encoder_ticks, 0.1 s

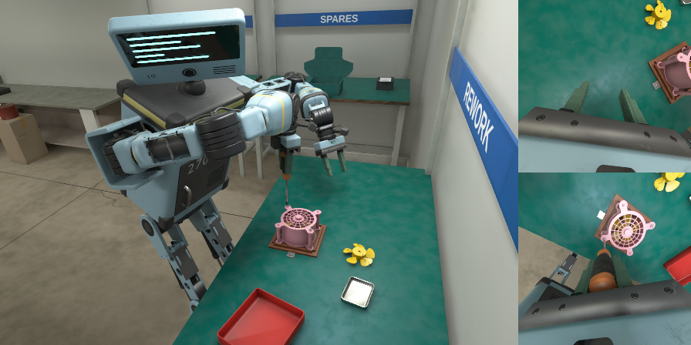R joints 129 -4 -93 96 -73 86 42, 343 102 232, -1 -4 -100, 84 -54 2, 30. L joints 95 87 -85 132 -109 55 23, 418 339 127, 43 -22 -87, -46 -89 0, 55. Torso joints 449. Base. Camera 853 -707 751, -53 69 -49, 81 58 -6
3513,1999,992,3141,1223,3031,2522,30,3127,3038,1082,3552,806,2671,2305,55,449,0,0,2048

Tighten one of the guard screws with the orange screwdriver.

3496,2000,1007,3148,1199,3049,2197,0,3127,3038,1081,3552,806,2670,2306,55,449,0,0,2048
